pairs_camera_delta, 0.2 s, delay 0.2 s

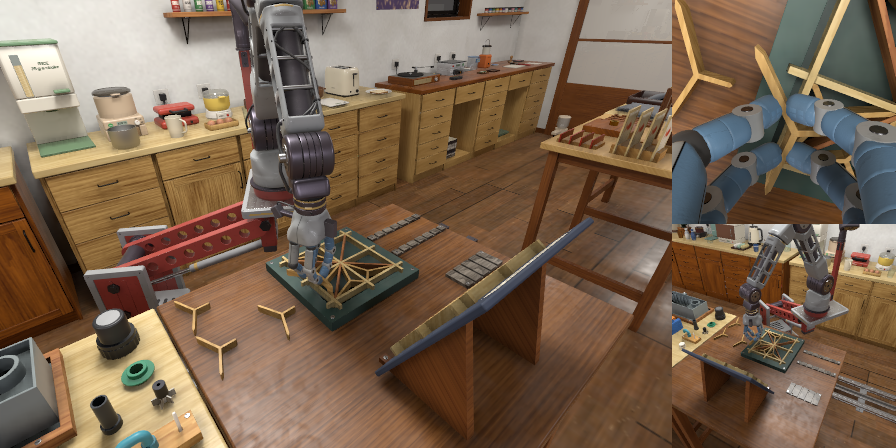R -47 99 741, 0 86 52, 49 -45 75, 1, tips 18 -8 146, 18 9 146, -18 8 146, -18 -9 146. Base. Camera 1335, -2 -86 -50

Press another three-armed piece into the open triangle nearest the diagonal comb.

position x=+81 y=-35 z=+60 rotation rx=+1.0 ry=-13.7 rz=-7.7 grip=-1 thumb thumb_x=+0 thumb_y=+13 thumb_z=-6 index index_x=+0 index_y=-19 index_z=-10 middle middle_x=+0 middle_y=-19 middle_z=-10 ring ring_x=+0 ring_y=+19 ring_z=-9 | base forward=+0 left=+0 turn_left=+0.0
